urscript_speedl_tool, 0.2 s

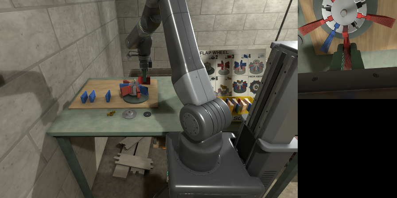R -38 422 884, -2 100 0, 3 0 100, 11. Base. Camera 558, -2 54 84, 100 3 0

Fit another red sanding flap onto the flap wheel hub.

speedl(in_tool([0.000, 0.004, 0.046, 0.00, 0.00, 0.00]), a=5)
rq_move(255)
set_base([0.000, 0.000, 0.00])
